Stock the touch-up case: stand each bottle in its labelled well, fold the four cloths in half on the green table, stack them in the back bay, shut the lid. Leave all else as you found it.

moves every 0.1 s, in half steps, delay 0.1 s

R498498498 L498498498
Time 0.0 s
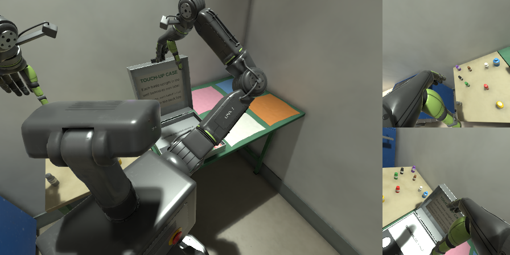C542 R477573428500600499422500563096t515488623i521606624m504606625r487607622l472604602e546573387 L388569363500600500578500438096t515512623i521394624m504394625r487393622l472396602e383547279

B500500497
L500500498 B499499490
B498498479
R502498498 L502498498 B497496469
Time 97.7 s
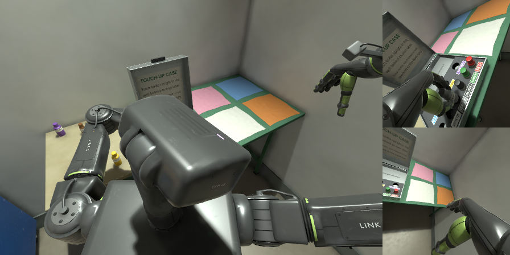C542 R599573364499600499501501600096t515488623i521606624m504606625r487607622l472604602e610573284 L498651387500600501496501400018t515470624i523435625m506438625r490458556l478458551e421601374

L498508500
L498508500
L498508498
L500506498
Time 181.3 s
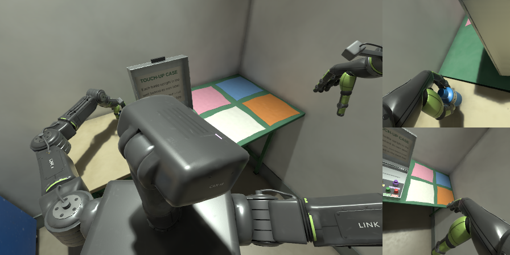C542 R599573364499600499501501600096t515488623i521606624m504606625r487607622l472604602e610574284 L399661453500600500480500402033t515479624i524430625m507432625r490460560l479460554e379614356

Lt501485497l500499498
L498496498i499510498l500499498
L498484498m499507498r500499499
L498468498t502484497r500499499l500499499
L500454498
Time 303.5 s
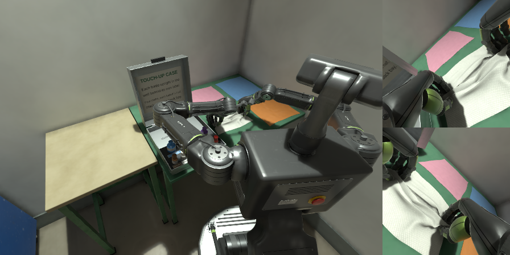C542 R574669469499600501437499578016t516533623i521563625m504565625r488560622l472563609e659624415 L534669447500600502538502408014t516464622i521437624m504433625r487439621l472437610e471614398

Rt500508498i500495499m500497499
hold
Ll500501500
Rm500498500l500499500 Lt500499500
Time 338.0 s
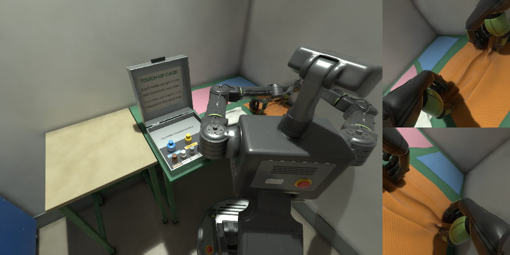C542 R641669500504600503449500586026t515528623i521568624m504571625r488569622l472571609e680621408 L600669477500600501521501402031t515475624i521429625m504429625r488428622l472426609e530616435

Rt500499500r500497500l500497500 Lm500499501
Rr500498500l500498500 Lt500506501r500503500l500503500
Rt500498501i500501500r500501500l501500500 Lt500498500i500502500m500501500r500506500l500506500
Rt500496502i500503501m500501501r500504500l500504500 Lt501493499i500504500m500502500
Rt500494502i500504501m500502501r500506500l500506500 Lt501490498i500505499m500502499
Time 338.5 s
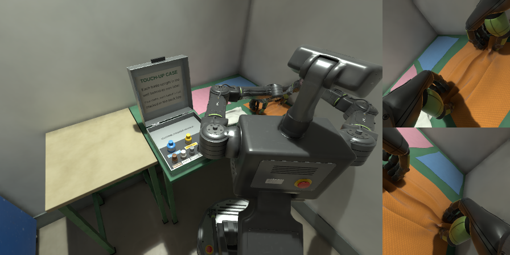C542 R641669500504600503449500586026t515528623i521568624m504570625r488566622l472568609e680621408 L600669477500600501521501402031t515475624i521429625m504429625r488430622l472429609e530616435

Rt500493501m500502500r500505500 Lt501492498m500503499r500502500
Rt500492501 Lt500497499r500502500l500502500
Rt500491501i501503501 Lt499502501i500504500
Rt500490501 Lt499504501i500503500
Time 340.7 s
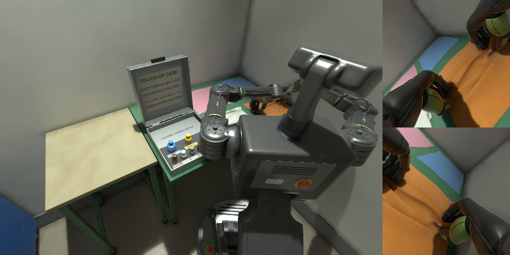C542 R641669499505600502449500586019t515530623i521561624m504566624r488562622l472564609e680621408 L600669477500600502521502402013t516462622i521430625m504436624r488437622l472435609e530616435

Rm500498500l501499500 Lt500498500m500502500r500502500l500501500
Rr500499500
Rt501507499r500499500l500499500 Li499509498r500502500l500502500
Ri500499500m500499500l500499500 Lt500498499m500502500
Rr500499500
Rt501507498i500498500m500499500r500498500l500498500 Lr500501500
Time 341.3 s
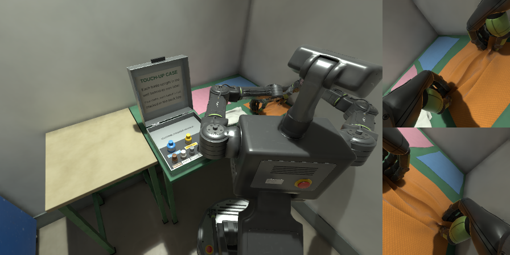C542 R641669499505600502449500586014t515533623i521559624m504564624r488561622l472563609e680621408 L600669477500600502521502402009t516459621i521433625m504438624r488440622l473438609e530616435

Rm500498500
hold
Ri500499500r500499500l500499500
Rt500503500 Li500507499
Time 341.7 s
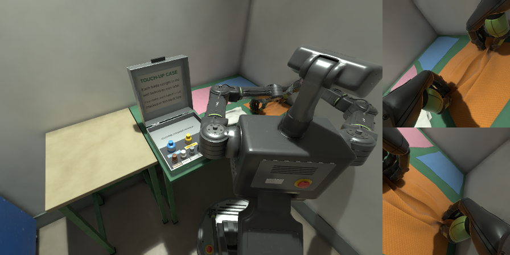C542 R641669500504600503449500586006t516538621i521556623m504562624r488559622l472561609e680621408 L600669477500600502521502402007t517458621i521433625m504439624r488440622l473438609e530616435

Rr500499500
Rl500499500 Ll500501500
Ri500499500m500499500r500498500l500498500
Rt500503499i500498500 Li500508498r500501500
hold
Rm500499500
Rm500499500
hold
Ri500498500m500499500 L499506492
R500502496r500499500l500499500 L499504492
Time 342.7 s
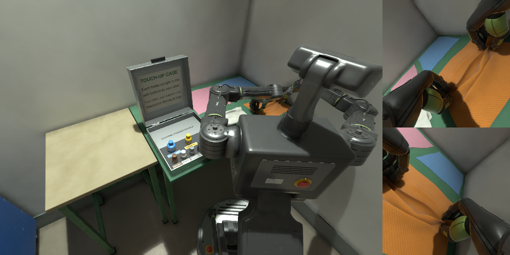C542 R641669500504600503449499586004t516539622i521556624m504560624r488557622l472559609e680621408 L600669477500600502521502402006t517458621i521434625m504439624r488441621l473439609e530616435

R500498496t500503499 L499500492
R500496498m500499500 L500496494
R500492498t500503499i500497499 L498492496t499499500
R500488498 L498488498m500501500
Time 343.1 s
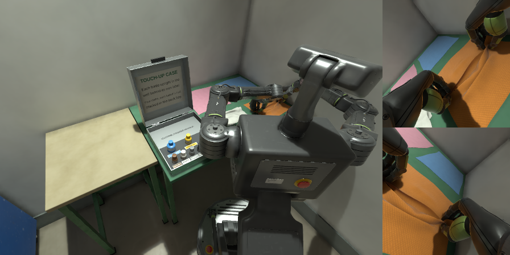C542 R641669499504600503449500586003t516540621i521556624m504559624r488556622l472558609e680621408 L600669476500600501521501402003t517458621i521440624m504439624r488441621l473439609e530616435

R498484498t500503500 L498486498
R498484498r500499500 L498486498r500501500l500501500
R498484498m500499500l500499500 L498484498t500499500i500501500m500501500
R498484498t500504499i499496499 L498484498
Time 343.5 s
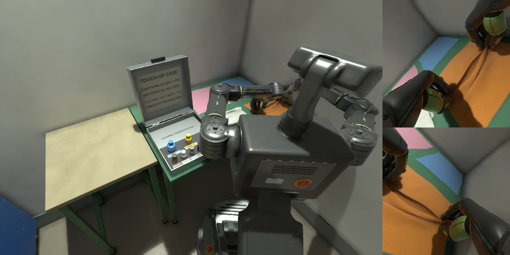C542 R641667499504600503449500586002t516541622i521556624m504559624r488555622l472558609e680620408 L600667476499600501521501402002t516457621i521441624m504440624r488441621l473439609e530615435

R498484498r500499500l500498500 L498484498l500501500
R498484498m500499500 L498486498t500499500i500501500m500501500r500501500
R498484498m500498500r500499500 L498486498
R498486496 L498486498
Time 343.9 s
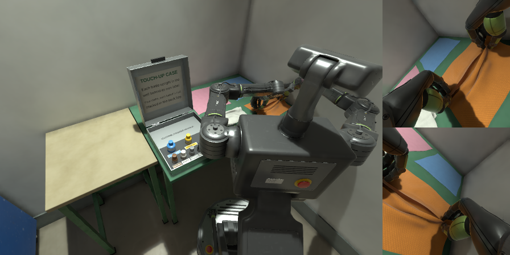C542 R641664499504600503449500586001t515541622i520556625m504558624r488554622l472556609e680619408 L600664476500600501521501402000t516456621i521441624m504441624r488442621l473440609e530614435

R498486498t501504499i500495499r500499500 L498486498t500499500i500502500m500501500l500501500
Rt501505499 L498490498
R498494498l501499500 Lt500498500r500501500
Ri500495498m500498499r500499500 Lm500501500l500501500
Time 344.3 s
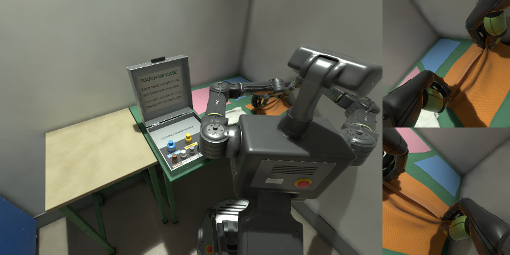C542 R641662499504600503449500586001t516541622i521556625m504557625r488553622l472555609e680618408 L600662476500600501521501402000t516456621i521442624m504442624r488443621l472441609e530613435

Rt500506498i500494498l500498500 Li499502500r500502500l500501500
Rr500499500 Lt500497499i499503499m500501500
Lm500501500l500501500
Lm500501500r500501500l500501500
Li500503499
hold
R498492498 L498492498
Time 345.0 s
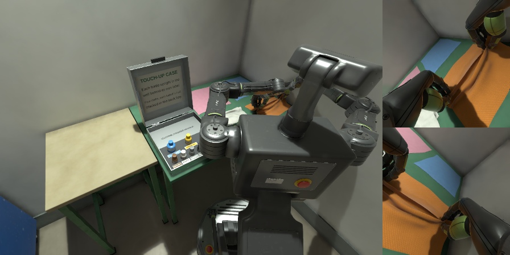C542 R641661499504600503449500586000t516541623i521556625m504557624r488552622l472553609e680618408 L600662476500600501521501402000t515456622i520442624m504443624r488446621l472443609e530613435

R498484498 L498484498
R498476498 L498476496
R498474498 L498474496
R498472498 L498474498
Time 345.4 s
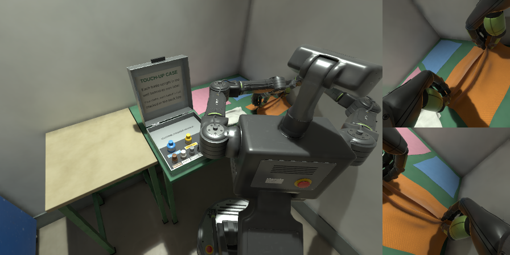C542 R641658499504600503449500586000t516541623i521556625m504557624r488552622l472553609e680617408 L600658476500600501521501402000t515456622i521442624m504443624r488446621l472443609e530611435

R498472498 L498474498
R500472496 L500474496
R500474494 L500474496
R502474494 L500474494e500478498
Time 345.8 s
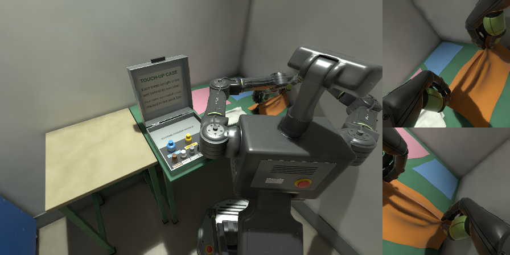C542 R641653499504600503449500586000t516541623i521556625m504557624r488552622l472553609e680615409 L601653476500600501521501402000t515456622i521442624m504443624r488446621l472443609e530609435

R502474494e502486500 L499474492e500470498
R501472490 L501472490e506470498
R503470488 L503470488e508472497
R505472486 L505474486e504478496
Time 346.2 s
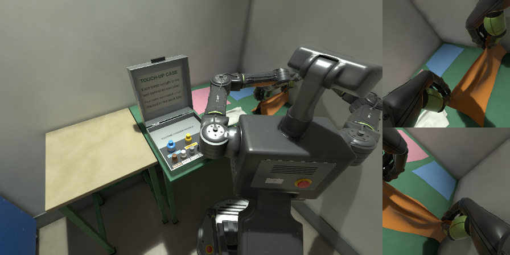C542 R642647498504600503449500586000t516541623i521556625m504557624r488552622l472553609e681612408 L601648474500600501521501402000t515456622i521442624m504443624r488446621l472443609e531603435

R507472483 L505474486
R505472482 L505474484
R505470484 L507472481
R507476483 L507474481e508472493
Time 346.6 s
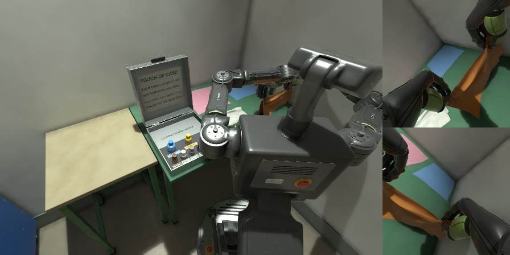C542 R643642494504600503449500586000t516541623i521556625m504557624r488552622l472553609e683610406 L603642471500600501521501402000t516456622i521442624m504443624r488446621l472443609e532599434

R507478483 L505476486e508468493
R503482488 L503482490e508482495
R500488494 L500492494e504492498
hold
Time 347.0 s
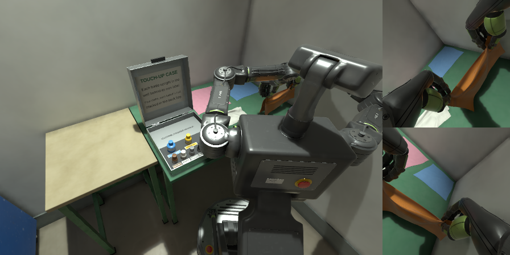C542 R645638492504600503449500586000t516541623i521556625m504557624r488552622l472553609e685608404 L604638469500600501521501402000t515456622i521442624m504443624r488446621l472443609e533594433

hold
hold
hold
hold
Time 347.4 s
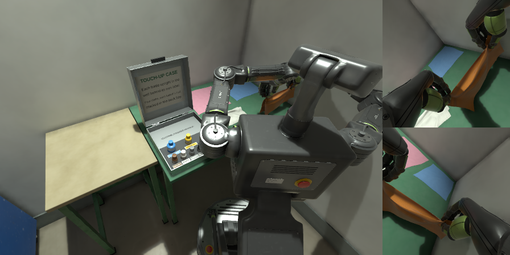C542 R645638492504600503449500586000t516541623i521556625m504557624r488552622l472553609e685608404 L604638469500600501521501402000t516456622i521442624m504443624r488446621l472443609e533593433

hold
hold
hold
hold
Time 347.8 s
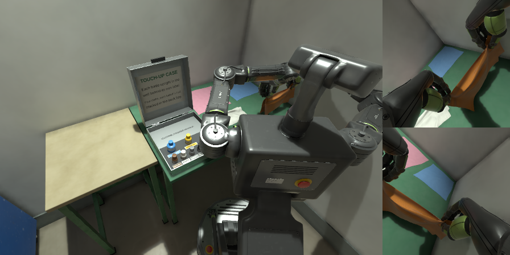C542 R645638492504600503449500586000t516541623i521556625m504557624r488552622l472553609e685608404 L604638469500600501521501402000t516456622i521442624m504443624r488446621l472443609e533593433

hold
hold
hold
hold
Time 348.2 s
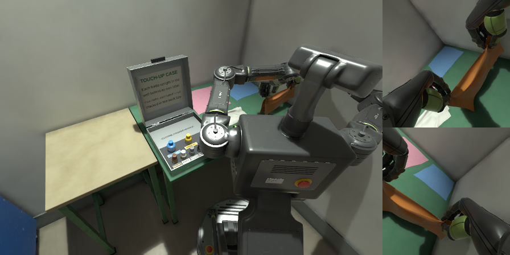C542 R645638492504600503449500586000t516541623i521556625m504557624r488552622l472553609e685608404 L604638469500600501521501402000t516456622i521442624m504443624r488446621l472443609e533593433

hold
hold
hold
hold
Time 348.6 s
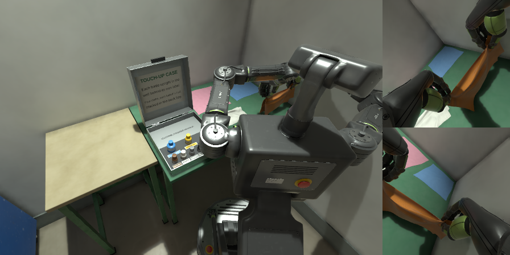C542 R645638492504600503449500586000t516541623i521556625m504557624r488552622l472553609e685608404 L604638469500600501521501402000t516456622i521442624m504443624r488446621l472443609e533593433

hold
R498500498
R494508504 L494506504
R491514511 L491516511
R487520515 L487522517
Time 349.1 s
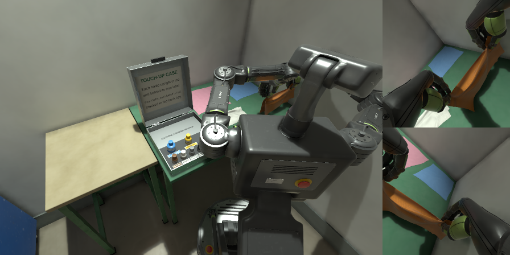C542 R645639492504600503449500586000t516541623i521556625m504557624r488552622l472553609e685609404 L604639469500600501521501402000t516456622i521442624m504443624r488446621l472443609e533593433

R485520519 L485522519
R484518521 L483518519
R484516521 L484516521
R484514523 L482514523
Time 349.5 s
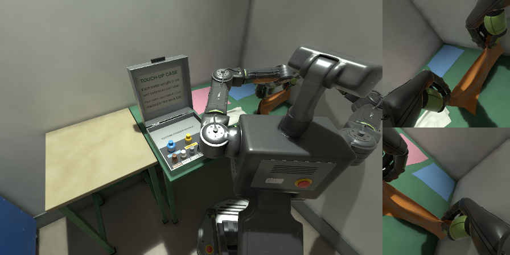C542 R642643497504600502449500586000t516541623i521556625m504557624r488552622l472553609e682611408 L601644474500600500521501402000t515456622i521442624m504443624r488446621l472443609e531597434

R482512523 L482512523
R482514523 L482512523
R482516523 L484514523
R484516523 L484516523
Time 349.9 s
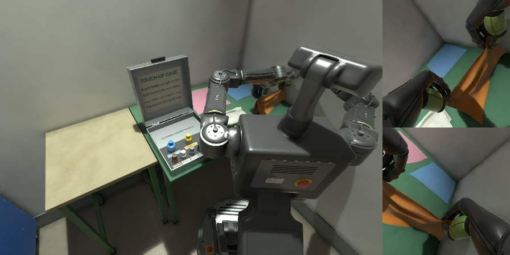C542 R639647503504600502449500586000t516541623i521556625m504557624r488552622l472553609e676612412 L598647480499600500521501402000t516456622i521442624m504444624r488446621l472443609e528599435

R484516521 L482516523
R484516521 L484516523
R484516521 L484518521
R484518521 L484520521
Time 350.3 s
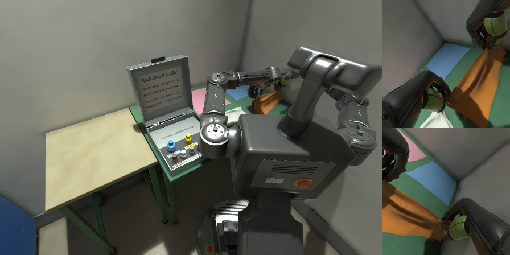C542 R635651508504600502449500586000t516541623i521556625m504557624r488552622l472553609e671613416 L595652485500600500521501402000t515456622i521442624m504444624r488446621l472443609e527602436

R486518521 L486518521m500501500
R485520519 L485518519
R485520519 L485522517e496508500
R485522517 L485524517l500501500
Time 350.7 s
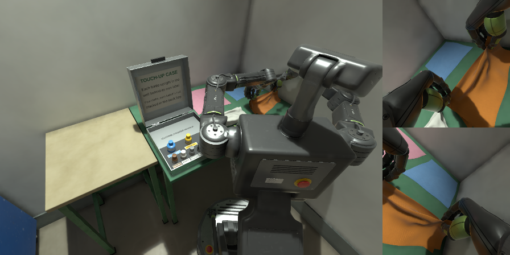C542 R632656513504600502449500586000t516541623i521556625m504557624r488552622l472553609e664615420 L592656490499600500521501402000t515456622i521442624m504444624r488446621l472443609e525605436

R487522517 L485522517i500504499
R487524515 L487524517
R487526513 L487524515
R491524511 L491524511t501496499
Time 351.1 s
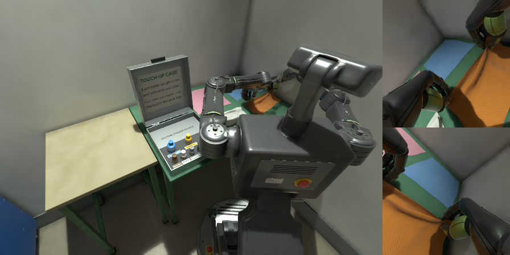C542 R630662517504600502449500586000t516541623i521556625m504557624r488552622l472553609e658617423 L589662495499600500521501402000t516456622i521442624m504444624r488446621l472444609e525607436

R493520509 L493520509
R494510502 L494512504
Lr500501500
Lm500501500
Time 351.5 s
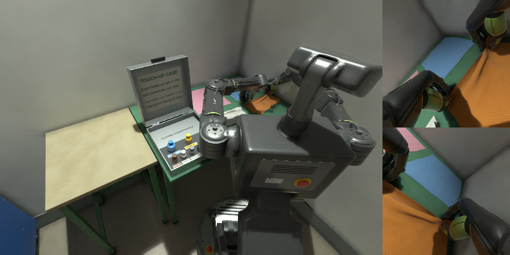C542 R628667520504600503449500586000t516541623i521556625m504556624r488552622l472553609e653619425 L587667497499600500521501402000t516456622i521442625m504444624r488446621l472444609e525610436

hold
R498498498
Ll500501500
R496496498t500505498m500499500l500501500 L498496498502500500500t500498499
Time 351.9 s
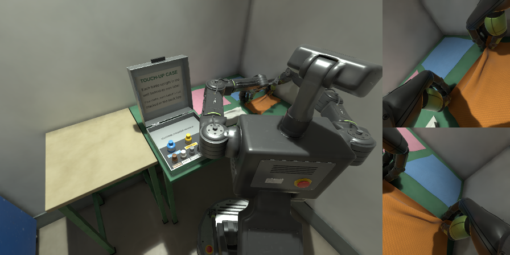C542 R628667520505600503449500586000t516541623i521556625m504556624r488552622l472553609e653619425 L587667497499600501521501402000t516456622i521442625m504445625r488447621l472444609e525610436

R496494500504500502500t500501500i500497499r500502500l500503500 L500496500506500500500t500499500i500503500
R496492502506500504500t499495501i500503500m500503501r500507500l499507500 L498496502508500501500t500500501m500499500l500499500
R496494502508500505500t499493502i500504500r500508500l501506500 L498496502508500501500t500504501i500501500m500498500r500497500l500496500
R494494500508500505500t499489501i500508500m500506501r500509500l500507500 L498494502508500501500t500510502i500496500m500494501r500492500l500493500
